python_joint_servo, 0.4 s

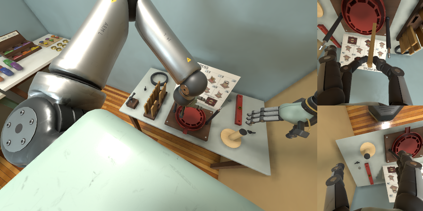R joints 131 44 -132 112 -69 23 61, 496 -276 370, -1 0 -100, 0 100 0, 126, tips 0 -75 145, 23 74 147, 0 74 147, -23 74 147. L joints 113 16 -119 131 -72 -32 120, 496 76 306, 59 -1 -80, -8 99 -7, 5, tips 0 13 144, 23 -85 143, 0 -10 146, -23 -83 143. Torso joints 841. Base. Camera 114 34 793, 45 28 -85, 52 -85 0
right.servo_j([2.293, 0.766, -2.300, 1.958, -1.210, 0.396, 1.073])
right.gripper.move(0.126)
right.move_thumb(0.000, -0.075, 0.145)
right.move_index(0.023, 0.074, 0.147)
right.move_middle(0.000, 0.074, 0.147)
right.move_ring(-0.023, 0.074, 0.147)
left.servo_j([1.965, 0.274, -2.081, 2.283, -1.263, -0.556, 2.095])
left.gripper.move(0.005)
left.move_thumb(0.000, 0.013, 0.144)
left.move_index(0.023, -0.085, 0.143)
left.move_middle(0.000, -0.010, 0.146)
left.move_ring(-0.023, -0.083, 0.143)
torso.move(0.841)
base.move(0.000, 0.000, 0.000)

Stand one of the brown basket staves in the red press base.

right.servo_j([2.292, 0.767, -2.300, 1.957, -1.209, 0.396, 1.072])
left.servo_j([1.895, 0.010, -2.037, 1.928, -1.218, -0.463, 2.017])
left.gripper.move(0.000)
left.move_thumb(0.000, -0.011, 0.131)
left.move_index(0.023, -0.083, 0.143)
left.move_middle(0.000, 0.025, 0.123)
left.move_ring(-0.023, -0.078, 0.146)
